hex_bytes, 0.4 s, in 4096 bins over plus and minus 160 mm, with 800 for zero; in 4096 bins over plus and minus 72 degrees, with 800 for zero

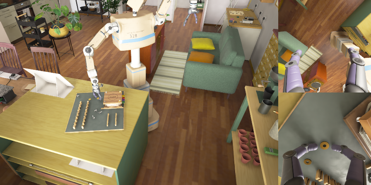R -428 1233 1436, 0 100 0, 75 0 -66, 34, tips 0 -26 130, 0 25 130. L 477 626 1810, 0 100 0, -89 0 -46, 126, tips 0 75 146, 0 -74 147. Base. Camera 1241, -1 63 78, 100 1 0

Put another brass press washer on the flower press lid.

8018027ED800800800C7E8008507FF8007D27FD800800800800800800000800800800800800800800800800
